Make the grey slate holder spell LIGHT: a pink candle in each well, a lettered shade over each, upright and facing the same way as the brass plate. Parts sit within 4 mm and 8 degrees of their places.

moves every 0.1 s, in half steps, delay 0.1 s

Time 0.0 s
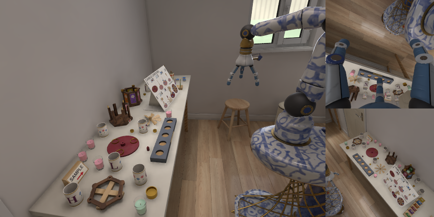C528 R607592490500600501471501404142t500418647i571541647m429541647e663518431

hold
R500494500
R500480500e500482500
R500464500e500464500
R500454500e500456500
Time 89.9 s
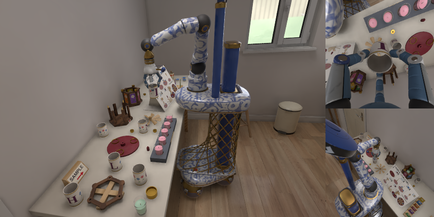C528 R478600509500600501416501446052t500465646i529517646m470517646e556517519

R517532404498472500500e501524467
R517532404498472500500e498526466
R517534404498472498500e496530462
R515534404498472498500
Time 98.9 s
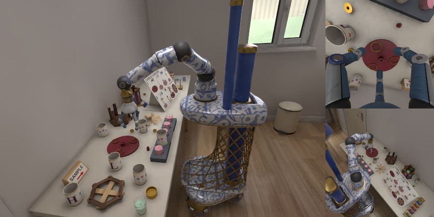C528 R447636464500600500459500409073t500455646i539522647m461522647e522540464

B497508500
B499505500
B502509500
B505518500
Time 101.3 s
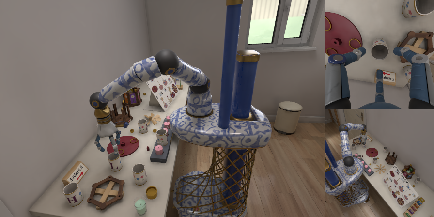C528 R428639420500600500459500409073t500455646i539522647m461522647e502542420

R500522502
R500516500
R500508500
R500502500
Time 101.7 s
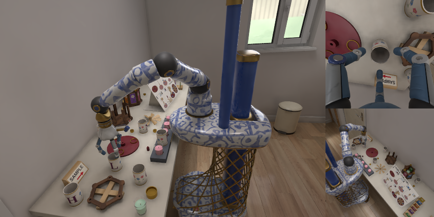C528 R428643420500600500459500409073t500455646i539522647m461522647e501543419

hold
hold
R496508499t500502500i498499500m502499500
R491520497t500505499i493496499m507496499
R493532497500500498500t500501500i498499500m502499500
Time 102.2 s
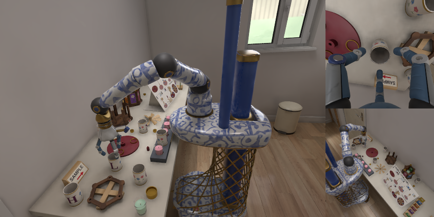C528 R427645419500600500460500409069t500457646i537521647m463521646e500545419

R498536498t500505499i494497499m506497499
R500532500t500499500i502501500m498501500
R500524500e496518490
R500512500t500498501e501512492
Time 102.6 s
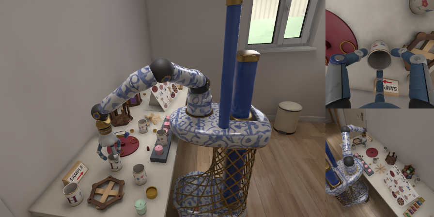C528 R427652419501600500460500409065t500459646i535520646m465520646e497549418

Re502502498
hold
hold
Rt500503500i498499501m502499501
Rt500505500i496498501m504498501
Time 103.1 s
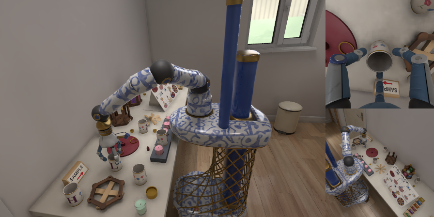C528 R427653419501600500460500409067t500458647i536521646m464521646e497550418

Rt500505500i496498500
Rt500505500i495497500m505498500
Rt500505500i495497500m505497500
Rt500505500m505497500
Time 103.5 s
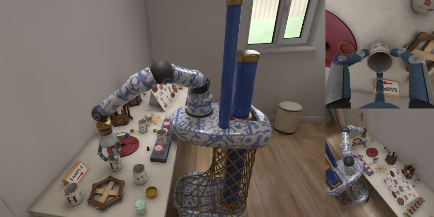C528 R427653419501600500460500409056t500464647i531518647m469518647e497550418

Rt500500499i500500499m505497500
Rt500503499i496497499m503498499
Rt500507498i491495497m507496497
Rt500509498i489494497m508495497
